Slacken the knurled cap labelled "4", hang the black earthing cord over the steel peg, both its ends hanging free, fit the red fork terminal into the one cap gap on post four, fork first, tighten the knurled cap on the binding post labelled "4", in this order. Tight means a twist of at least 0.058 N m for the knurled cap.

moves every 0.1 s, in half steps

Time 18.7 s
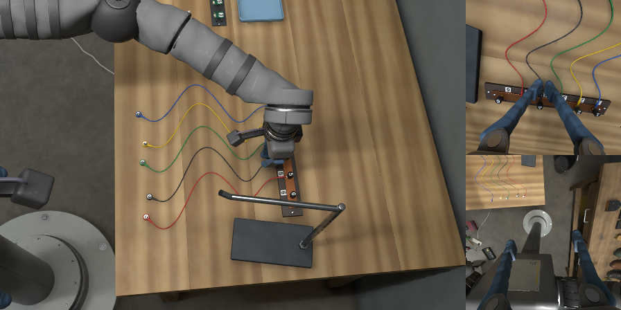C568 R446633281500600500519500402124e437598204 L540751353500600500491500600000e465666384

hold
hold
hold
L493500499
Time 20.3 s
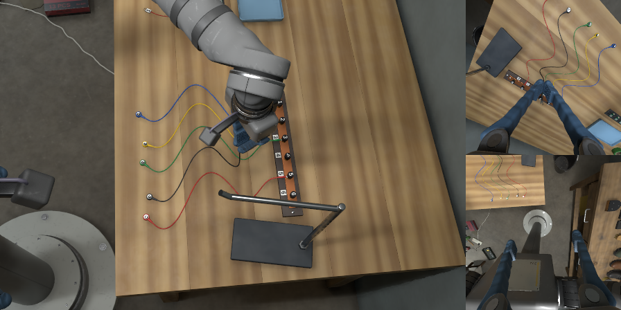C568 R446633281500600500519500402124e437598204 L521713346501600500445501583000e461647403

L431362474499442503500
L423366471499442503500e486442517
L415372469502440504500
L408378468502440504500
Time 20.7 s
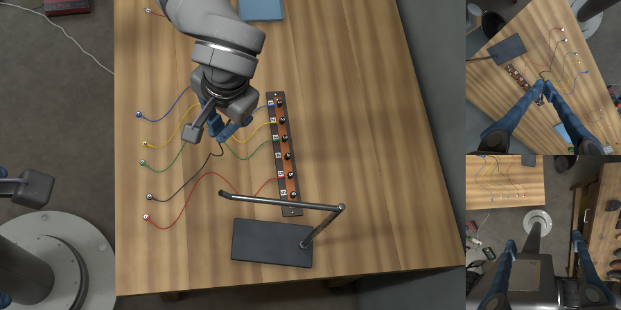C568 R446633281500600500519500402124e437598204 L510693341501600500423501563000e458636407

L400382468501440502500
L395386466499438503500
L393390467499440503500
L404394470500446504500
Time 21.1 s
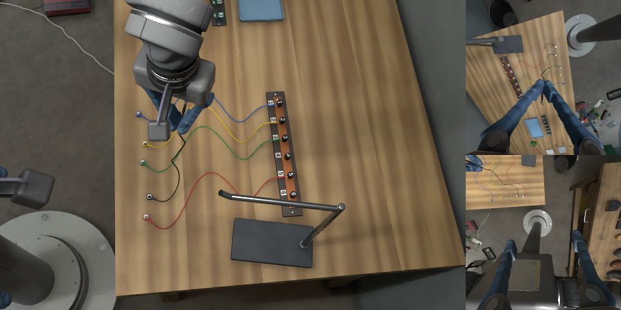C568 R446633281500600500519500402124e437598204 L491671335502600500404502528000e455627409

L419400476500456504500
L445408482500470504500
L466418489499482503500
L485428494
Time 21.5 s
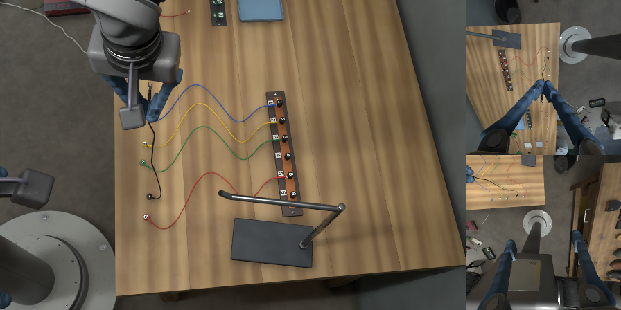C568 R446633281500600500519500402124e437598204 L482657333501600500401501512000e453619407

L495436498
L500446500
L500456500
hold
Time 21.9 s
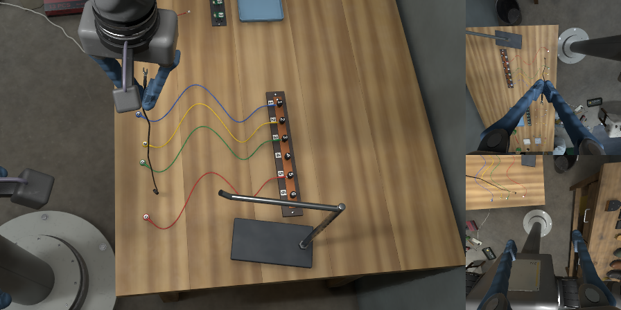C568 R446633281500600500519500402124e437598204 L481647333500600500401500510000e451612405

L499486498
L500496500
hold
hold
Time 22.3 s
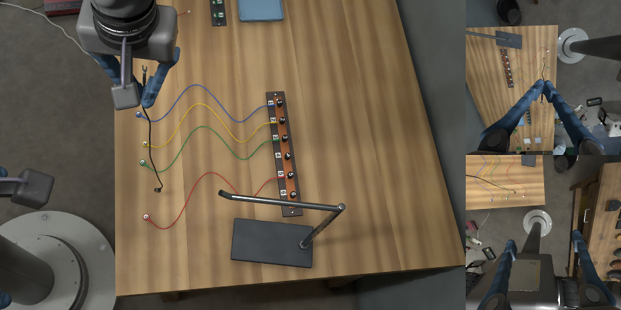C568 R446633281500600500519500402124e437598204 L481646332500600500401500511000e450610404

hold
hold
hold
hold
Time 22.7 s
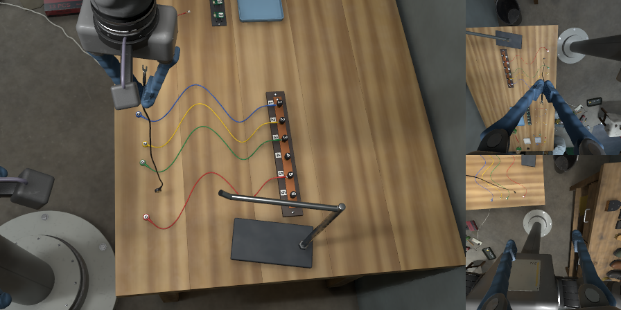C568 R446633281500600500519500402124e437598204 L481646333500600500401500511000e450610404

hold
hold
hold
hold
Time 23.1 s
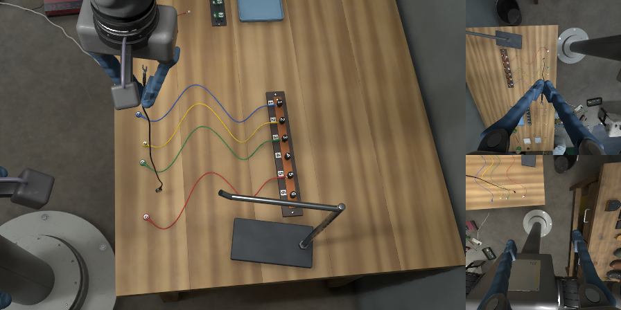C568 R446633281500600500519500402124e437598204 L481646333500600500401500511000e450610404

hold
hold
hold
hold
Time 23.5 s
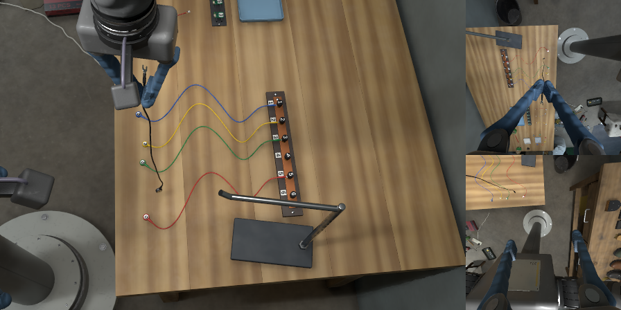C568 R446633281500600500519500402124e437598204 L481646333500600500401500510000e450610404

hold
hold
hold
hold
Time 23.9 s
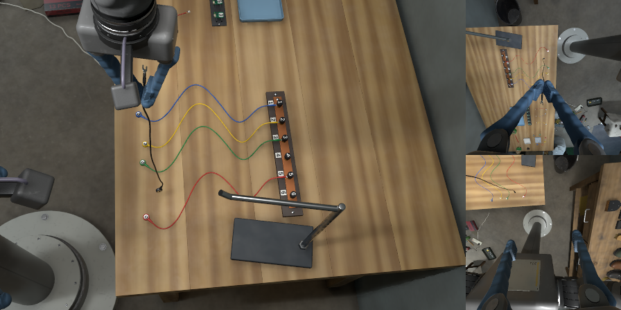C568 R446633281500600500519500402124e437598204 L481646333500600500401500510000e450610404

hold
L502498495
L505496488
L506492478
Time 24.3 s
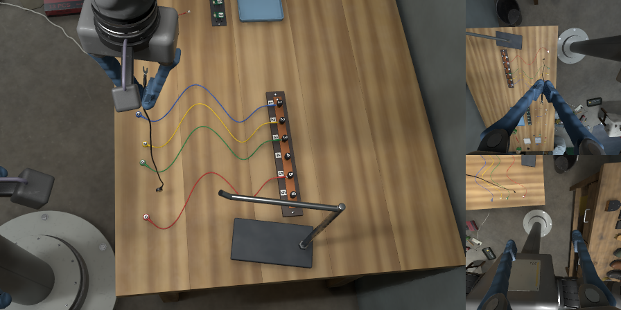C568 R446633281500600500519500402124e437598204 L482645331500600500401500511000e451610404

L510490467
L512486455
L515482444
L519476435
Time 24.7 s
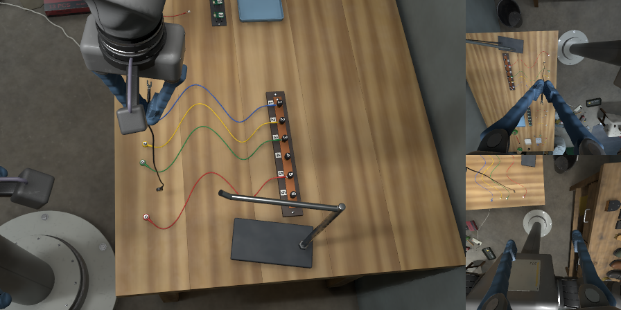C568 R446633281500600500519500402124e437598204 L484643324500600500401500511000e452608397

L526474427499500498500
L534472420497500495500
L544472417496500493500
L555472417494500489500
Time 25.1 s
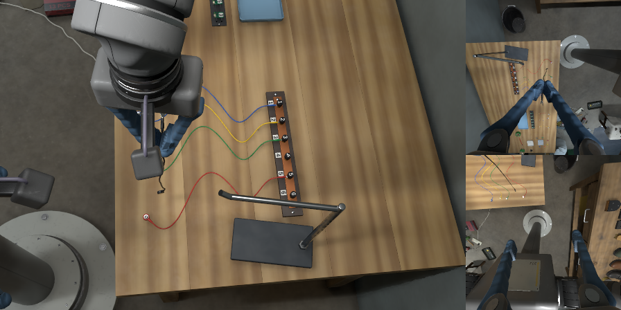C568 R446633281500600500519500402124e437598204 L490638310502600499401502510000e454604383

L564472417494500485500
L576474422493500483500
L582476430491500480500
L586480449489500481500
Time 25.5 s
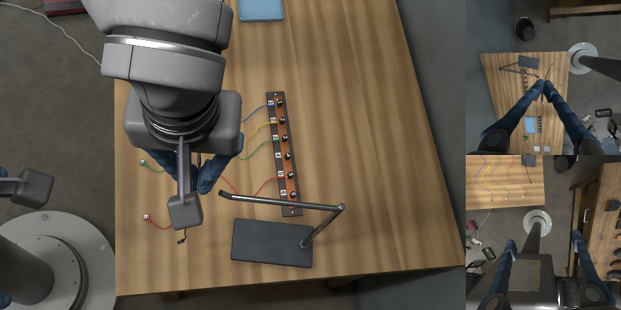C568 R446633281500600500519500402124e437598204 L501634299509600496401509510000e454601367

L585484467489500481500
L581488490492500481500
L578494510493500483500
L575498532494498485500
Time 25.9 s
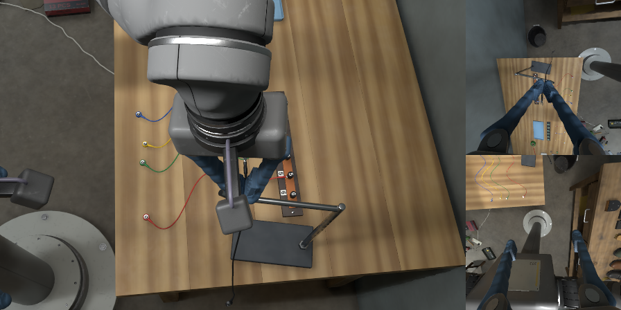C568 R446633281500600500519500402124e437598204 L516632296520598491403520510000e455603360

L569504551495498487500
L560512568495500491500e517526552
L548520579494500494500
L537530589495500498500
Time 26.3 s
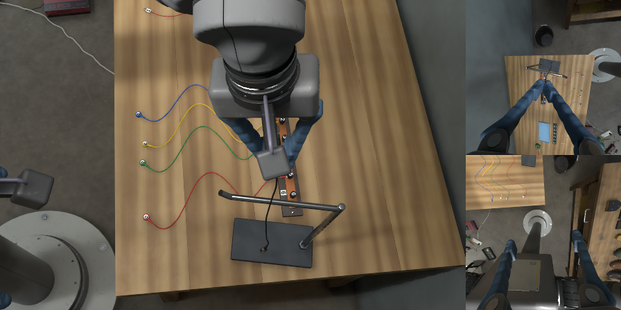C568 R446633281500600500519500402124e437598204 L525633305524596488404525509000e457606368

L528538597494500501500
L518548604492502507500
L509558609490502508500
L504568607487502509500
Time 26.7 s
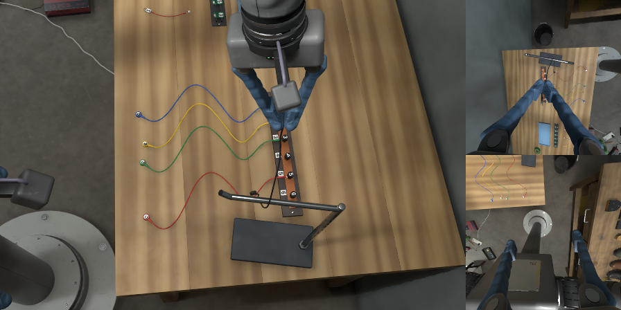C568 R446633281500600500519500402124e437598204 L529642325521596483403523508000e459613384

L502580599487502509500
L503592589484502509500
L502602579483502507500
L502612567482502505500
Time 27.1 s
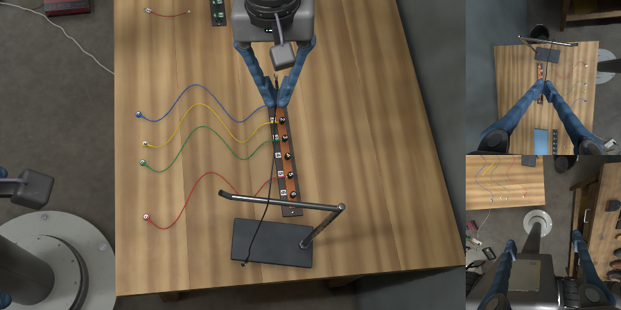C568 R446633281500600500519500402124e437598204 L529658340517595474402520507000e458626402

L502620554481502503500
L502628538482502501500
L503630526484502500500
L500628509487502500500
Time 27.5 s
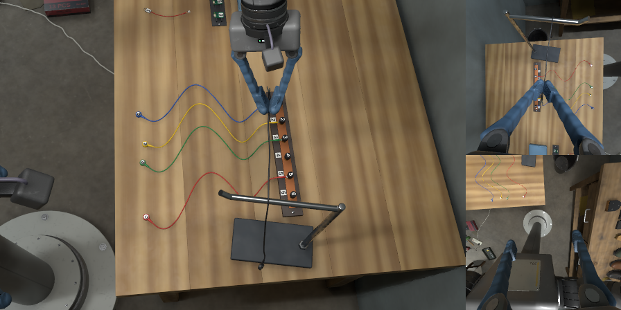C568 R446633281500600500519500402124e437598204 L530677346516592465402520507000e455643414

L500624496489502501500
L496618477491500500500
L496614463
L495604448
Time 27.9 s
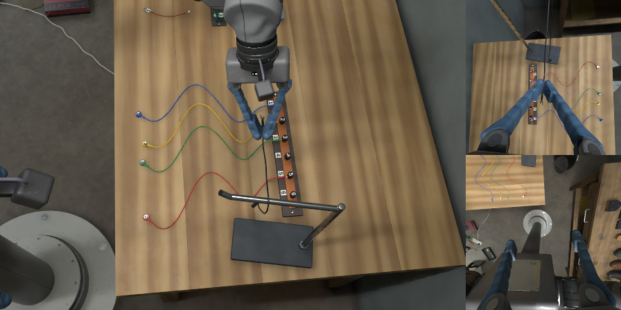C568 R446633281500600500519500402124e437598204 L529700342515590460402519506000e453657417

L493596438
L492586436
L492574436
L493560438
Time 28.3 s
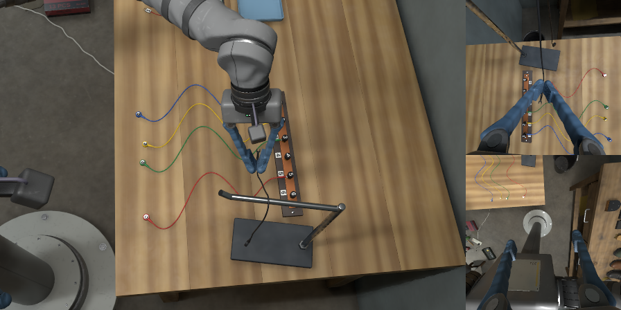C568 R446633281500600500519500402124e437598204 L528713333515590460402519506000e455665412

L494550439
L494540444
L495530450
L494522455
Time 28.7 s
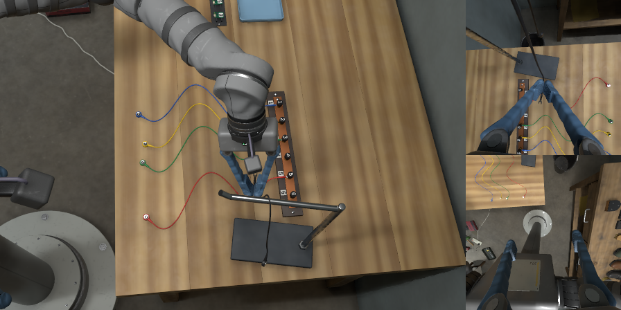C568 R446633281500600500519500402124e437598204 L527721322515590460402520506000e457670406

L496516463
L496512472
L498508480
hold
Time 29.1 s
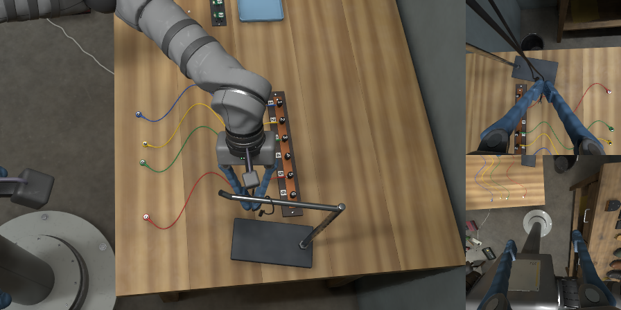C568 R446633281500600500519500402124e437598204 L527723318516590460402520506000e458671403

hold
hold
hold
hold
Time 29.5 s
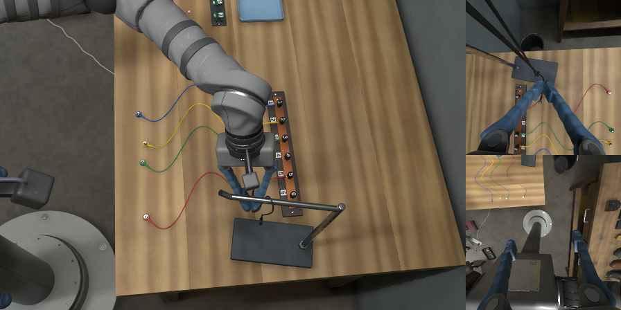C568 R446633281500600500519500402124e437598204 L527723317516590460402520506000e458671403

hold
hold
hold
hold
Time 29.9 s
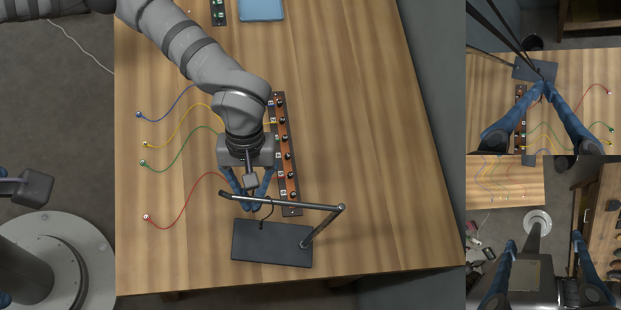C568 R446633281500600500519500402124e437598204 L527723317516590459402520506000e458671403

hold
hold
hold
hold
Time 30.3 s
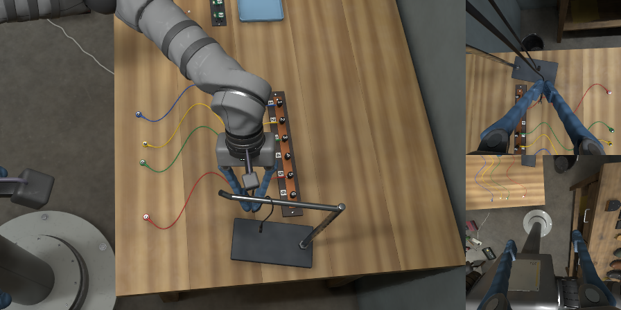C568 R446633281500600500519500402124e437598204 L527723317516590459402520506000e458671403

hold
hold
hold
hold
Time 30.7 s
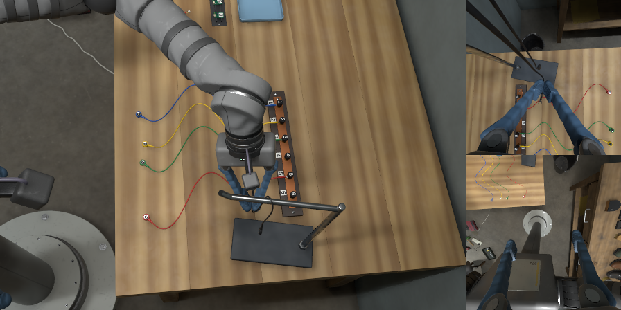C568 R446633281500600500519500402124e437598204 L527723317516590459402520506000e458671403

hold
hold
hold
hold
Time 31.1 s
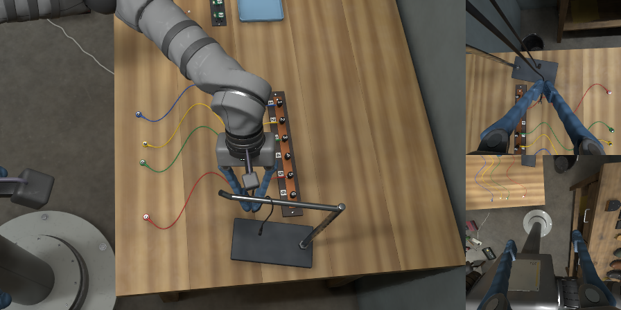C568 R446633281500600500519500402124e437598204 L527723317516590459402520506000e458671403

hold
L500500500500500500523
hold
hold
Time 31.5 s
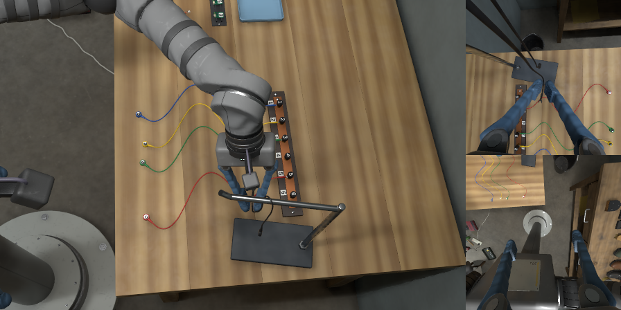C568 R446633281500600500519500402124e437598204 L527723317516590459402520506016e458671403

hold
hold
hold
L501500506
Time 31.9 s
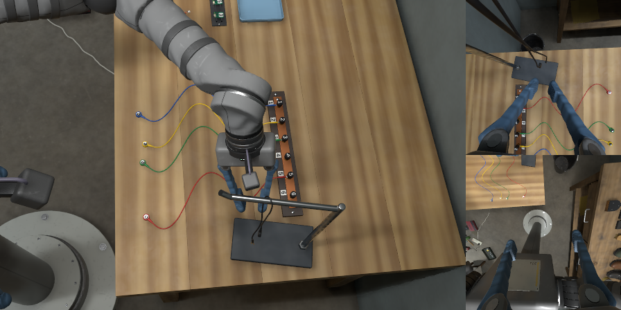C568 R446633281500600500519500402124e437598204 L527723317516590459402520506023e458671403

L501500518
L504500541500502500500
L509502570502508499500
L516510587508524498500
